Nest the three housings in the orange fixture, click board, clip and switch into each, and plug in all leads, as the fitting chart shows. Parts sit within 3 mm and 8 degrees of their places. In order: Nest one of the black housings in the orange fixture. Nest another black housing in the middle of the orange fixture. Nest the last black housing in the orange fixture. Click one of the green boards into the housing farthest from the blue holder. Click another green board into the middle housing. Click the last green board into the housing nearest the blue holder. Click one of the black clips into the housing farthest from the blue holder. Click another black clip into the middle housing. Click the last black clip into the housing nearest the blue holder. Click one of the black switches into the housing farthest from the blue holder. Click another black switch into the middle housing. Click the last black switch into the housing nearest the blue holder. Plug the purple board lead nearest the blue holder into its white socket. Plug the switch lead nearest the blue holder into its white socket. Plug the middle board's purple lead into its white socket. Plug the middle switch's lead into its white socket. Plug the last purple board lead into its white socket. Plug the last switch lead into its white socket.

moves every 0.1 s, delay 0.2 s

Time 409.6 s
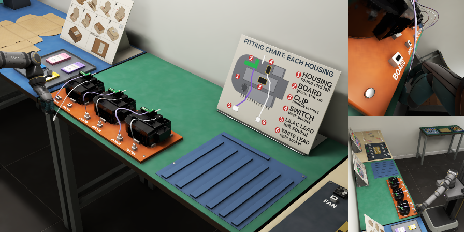C533 R370776680490599488563497422004t515526590i516549592m506536558e326702637

hold
R501496499502499498500t502514493i502487492m500500498
R500492499504498496500t502518490i502483489
R499485499508497492500t502519489m500501498
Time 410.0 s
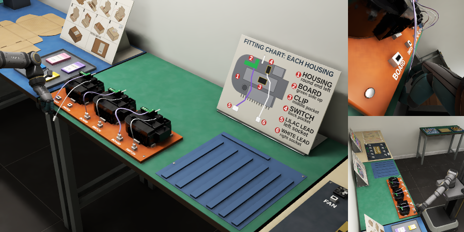C533 R370776680490599488563497422004t515526590i516549592m506536556e326702637

R499479498511496488500t502520489i504482488
R500475499513495485500m500501499
R502473502514495483500m500501499
R507474509514496483500
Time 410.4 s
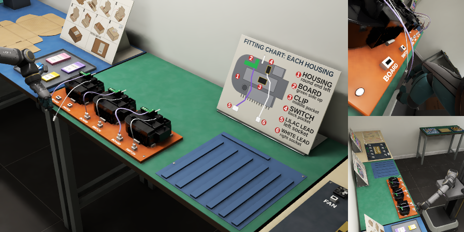C533 R370771680501600498566498425004t515526591i516549592m506537554e319692637

R512475515515498483500
R518482521515500485500
R521490523513500486500
R519501521509500490500
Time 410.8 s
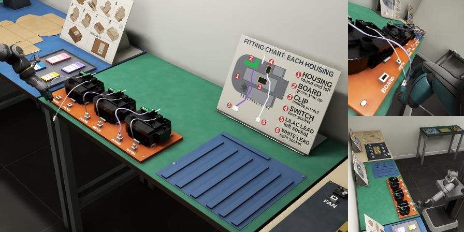C533 R373762684521596517568497427005t515526591i515549592m506538553e308683634

R515507516505500494500
R509508508
R505504503
R501501500501500500500
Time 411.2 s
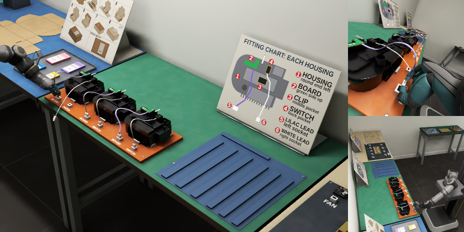C533 R380762692532591526568497427005t515526591i515549592m506538553e308688636

hold
hold
R500499500498503501500
R500500500496506502500i504481487
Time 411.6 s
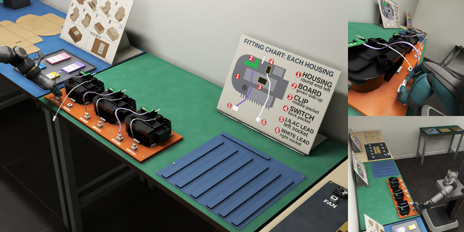C533 R380762692532591527568498426005t515526591i515549592m506538553e309689636

R500501500496506502500
R501502500
R501502499
R501502499
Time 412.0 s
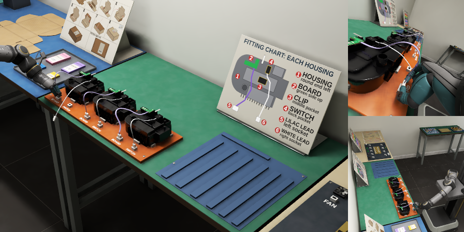C533 R380763692532592521563496423005t515526591i515549592m506538553e312692637

hold
hold
hold
R501501500500501500500t503520488
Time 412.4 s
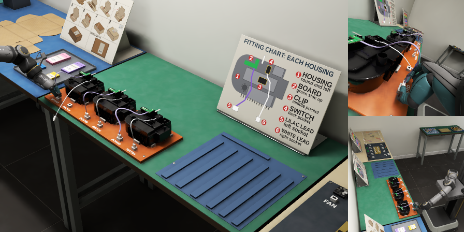C533 R380763692532592521563496423005t515526591i515549592m506538553e312692637

R500502500500502500500
R501503500500501500500i505480486
R501503500500499500500
R501504500500501500500
R501504500500503501500
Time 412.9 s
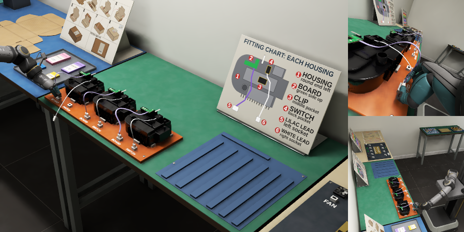C533 R380763692533592521562496422005t515526591i515549592m506538553e313693637

hold
R501505500500500501500
hold
hold
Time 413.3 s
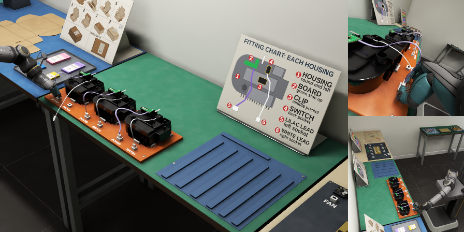C533 R380764692533592520561496421005t515526591i515549592m506538553e313694637

hold
R502505500500497500500t502523486i505478483
R502505500500496500500
R502506500
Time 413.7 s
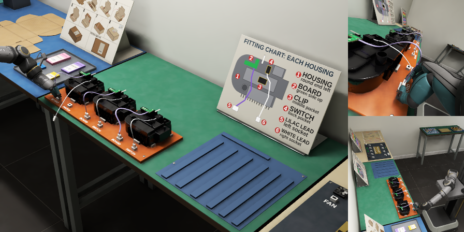C533 R380764692532592521561496421005t516526590i515550592m506538553e313694637

R502506501499500500500i505478482
R501506501499500500500
R501506501500498500500
R501507500
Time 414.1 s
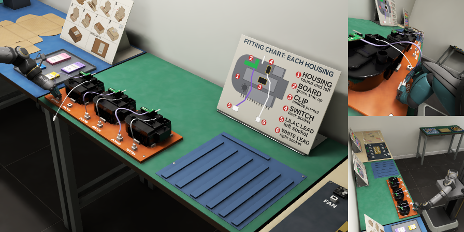C533 R380764692532592522564496423005t516526590i515550592m506538553e312693637

R501507500500500501500
hold
R502506501
hold
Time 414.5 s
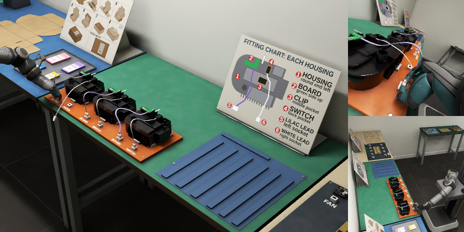C533 R380765692532592522565496424005t516526590i515549592m506538553e311693637

hold
R502507501
R502508501
R502509501
R502509501
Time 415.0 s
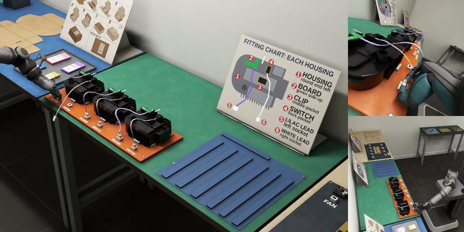C533 R380765692532592522564496423005t516526590i515550592m506538553e312693637

hold
hold
R501505501t500513494i502487493
R501504501t499500500i500499500
R501502501t500499500i500501500
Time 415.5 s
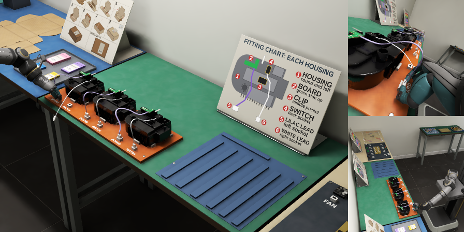C533 R380765692532592522564496423005t516526590i515550592m506538553e312693637

R502500500t500498500i499501500
Rt500497501i499502500
Rt500496501i499503500
Rt499492500i498509499m500499503
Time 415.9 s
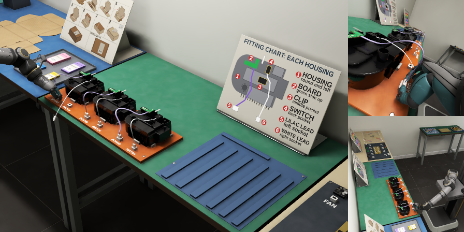C533 R380766692532592522564496423006t516526590i516551592m506538553e312693637

Rt498492500m500498506
Rt498496500i499504500m500498506
Rt499501500m500500505
Rt500503500m500500504
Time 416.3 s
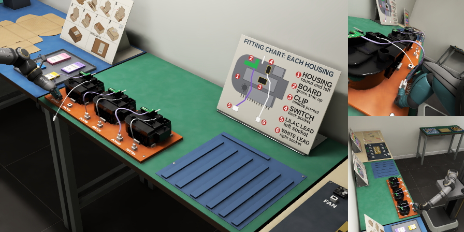C533 R380766692532592521564496423017t515518590i514558591m506537556e312694637

R499498499i500497500
R494494494i500498499
R487490486t501509497i502491496m500500499
R480486471t500502500i500499500m500500501
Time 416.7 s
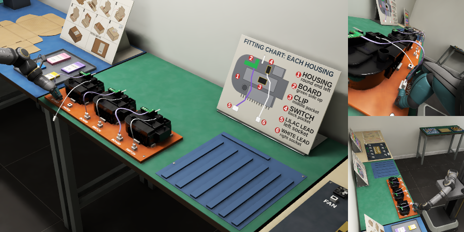C533 R380766692532592521564496423015t514520590i514558592m506536562e312693637

R478485457500499501500t500507498i501493498m500500499
R492490445500497503500t500498502i499503502m500500501
R508496442500495504500t500498501
R517501449500495504500
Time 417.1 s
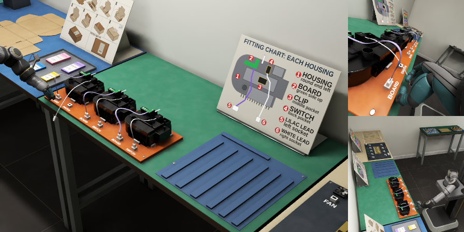C533 R375762686532592522564496424008t514524589i515554590m506536562e303683634

R515501462500496503500
R509500479i500501500
hold
R502500498499500501500
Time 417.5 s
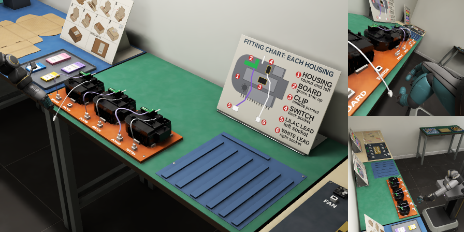C533 R377761666526593524569500428010t514523590i514556592m506536562e299672628

hold
hold
R500502501498501502500
R500504503495501504500
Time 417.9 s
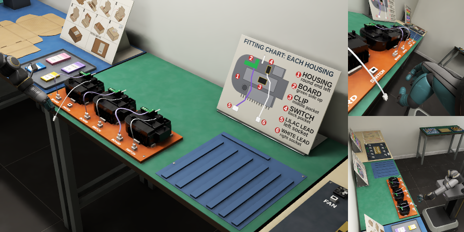C533 R378761664524594524570500428011t514523590i514556592m506536562e300670627

R500508505490502508500
R500511508486502511500
R500514509484502513500
R500515510484502513500
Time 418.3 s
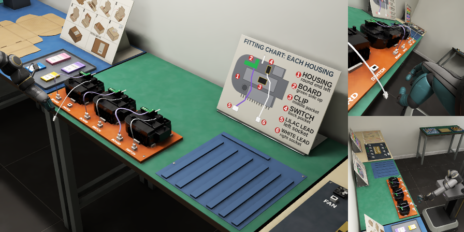C533 R378762664521596518569499428011t514523590i514556592m506536562e303672629

R500514509484502513500
R500514509484502513500
R500512507487502511500
R500509505491501509500
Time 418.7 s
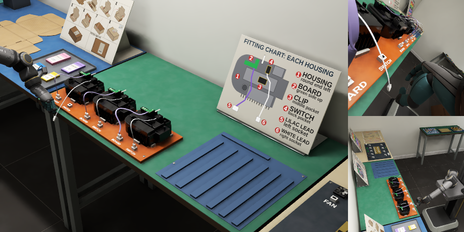C533 R377767667505600498567495426011t514523590i514556592m506536562e313680634

R500504502495501505500
hold
hold
hold
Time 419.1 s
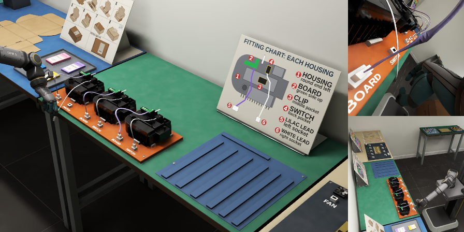C533 R376771669494599484567492426011t514523590i514556592m506536562e321689636

R503505501501501500500
R505510503501503500500
R506513504
R506510504
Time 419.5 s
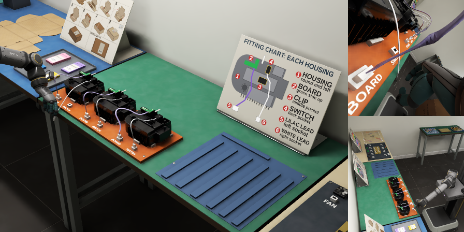C533 R376772669493599484566492425011t514523590i514556592m506536562e322690636

R504506502
hold
hold
hold
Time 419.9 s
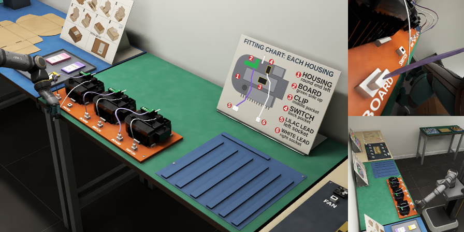C533 R378775671493599484564493424011t514523590i514556592m506536562e325695637

Rt500505500i500495500
hold
Ri500495500
Ri500495500
Ri500495500
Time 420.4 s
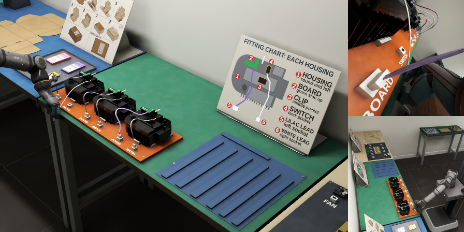C533 R378775671493599485564493424005t514527590i515552592m506536562e325695637

Rt500501500i501495500
Rt500502500i501495500
Rt500503500i501495499
Rt500504500
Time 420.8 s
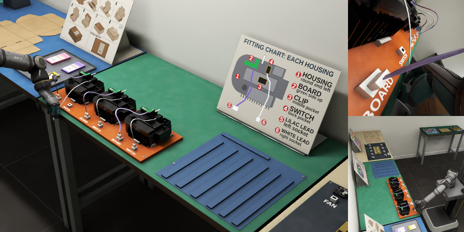C533 R378775671493599485564493424001t514528590i516547592m506536562e325695637

Rt500504500i500498500
Rt500504500
Rt500504500
Rt500502500
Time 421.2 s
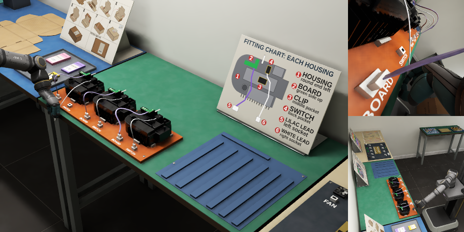C533 R378775671493599485564493424000t514532591i516543592m506536562e325695637

Rt501503498i501496497m500500499
Rt501507496i501492495m500500498
Rt502509494i502490494m500500497
Rm500500497
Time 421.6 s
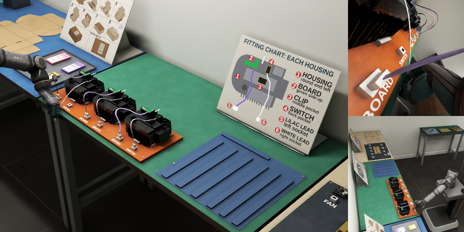C533 R378775671493599485564493424000t514534591i516543592m506536562e325695637

Ri500492495m500500497
Rt502509495m500500497
hold
Rm500500497
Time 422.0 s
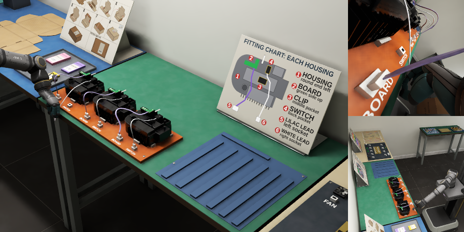C533 R378775671493599485564493424000t514534590i517541591m506536558e325695637

hold
Rt502506496i501496496m500500499
Rt501497499i499506499m500500504
Rt500489500i498514500m499501506
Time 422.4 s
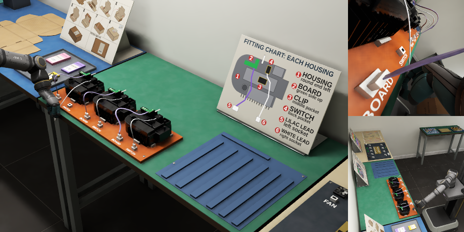C533 R378775671493599485564493424000t514534590i517541591m506536555e325695637

Rt499487501i496515501m500500505
Rt500490501m500500504
hold
Rt500499500i499501500
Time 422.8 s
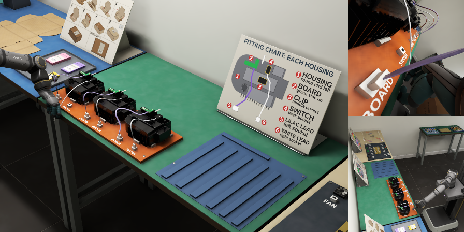C533 R378775671493599485564493424009t514524590i515555591m505536561e325695637

Rt500501500i500499500
Rt500501500
hold
hold
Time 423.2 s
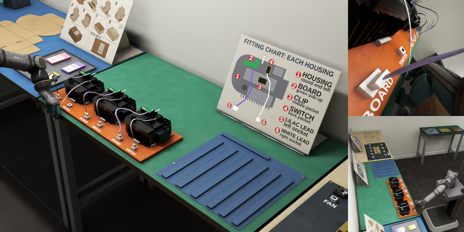C533 R378775671493599485564493424012t514522590i514557591m505536562e325695637

hold
hold
R499495498500499500500
R497491497500498500500
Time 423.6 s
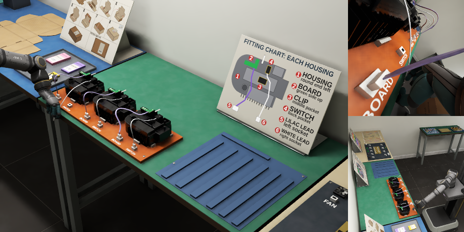C533 R378775671493599485564493424011t514522590i515556591m505536562e325695637

R495487496500496500500
R495488495499496500500
R497491496
hold
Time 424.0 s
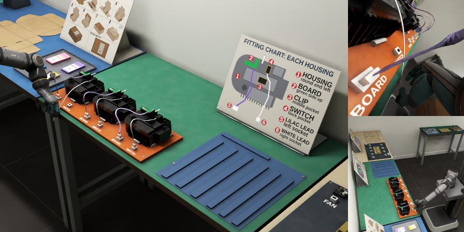C533 R377773670494599484566493425011t514522590i515556591m505536562e323692637

hold
hold
R502504500501501501500
R503509500502503502500
R505513501503504503500
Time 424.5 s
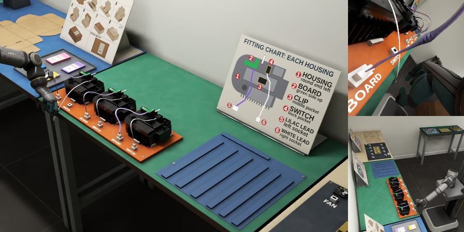C533 R376771669494598483568492427011t514522590i515556591m505536562e321689636

R505514501503504503500
R505511502
R505508502
R503504502
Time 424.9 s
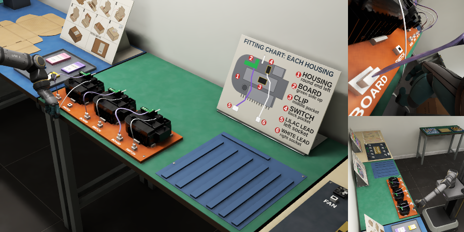C533 R377775670491599486565496424011t514522590i515556591m505536562e324692637

R502502501
hold
hold
Rt500502500i500498500
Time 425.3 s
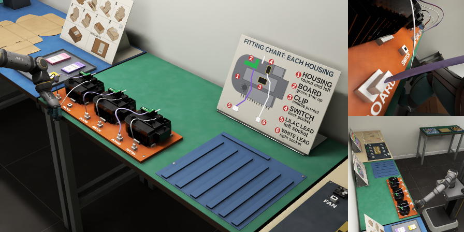C533 R378777671490599487565497424011t514522590i515556591m505536562e326694637

Rt500504500i500496500
Ri500495500
Rt500503500i500495500
Rt500502500i500495500
Rt500502500i500495500
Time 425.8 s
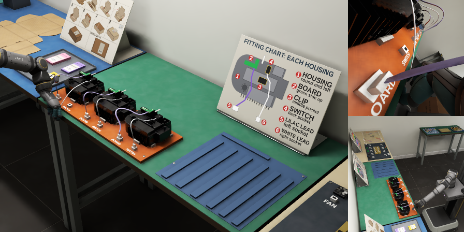C533 R378777671490599487565497424006t514525590i515553591m505536562e326695637

Rt500502500i500495500
Rt500498500i500499500
Rt501502498i501497498m500500499
Rt501506496i501495496m500500497
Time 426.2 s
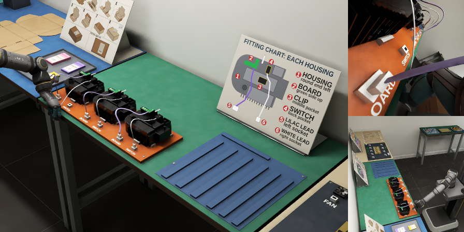C533 R379777671490599487565497424002t514527591i515548592m506536562e326695637

Rt501509495i501493495
Rt500507497m500500497
Rt501509497i502492496m500500497
hold
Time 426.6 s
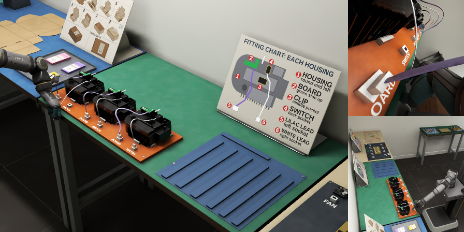C533 R378777671490599487565497424001t515528589i516547591m506536560e326695637

Ri502491496m500500497
hold
hold
Rm500500498
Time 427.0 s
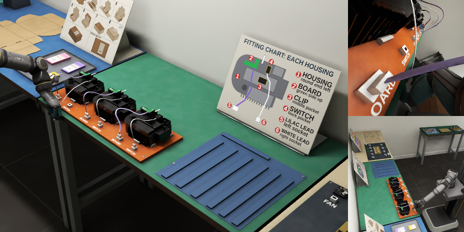C533 R378777671490599487565497424000t515528590i518547592m506536557e326695637

R501498501501500499500t502512494i498489493
R501495501502499498500t503516491i499486490m500501498
R501489500504499496500
R500480499507498492500t503518490i503484489m500501499
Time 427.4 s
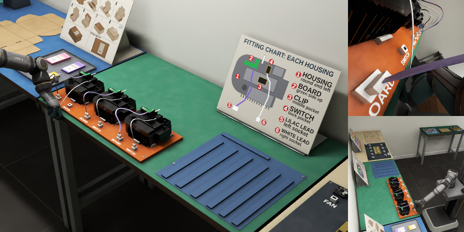C533 R378777670490599488564497423000t514528590i519546592m506536554e326694637

R501473498510498489500
R504470499512497486500
R511470500514498485500
R519473504514499485500
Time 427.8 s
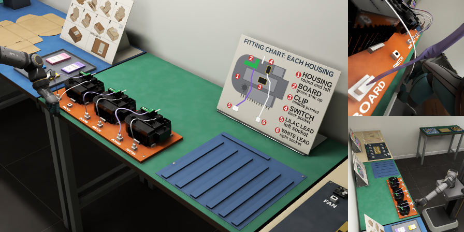C533 R379771671499600495565497424001t515528591i515546592m506538553e320686636

R526478507514500485500
R530487511513500486500
R528496513511500488500
R522504512507500493500
